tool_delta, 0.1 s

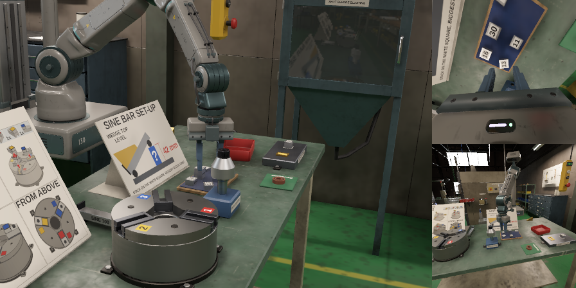R -1 444 1262, 0 100 0, 99 0 15, 37. Base. Camera 519, 1 29 96, 100 -4 0

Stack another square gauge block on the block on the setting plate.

R499500525 B500500500
